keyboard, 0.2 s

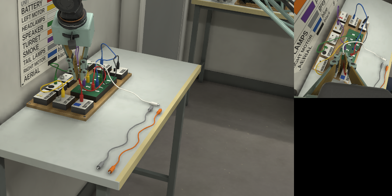R -183 689 1552, 5 92 39, 100 -2 -8, 10. Camera 1577, 3 44 90, 100 -8 0

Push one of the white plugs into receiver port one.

> f6 s1 x10
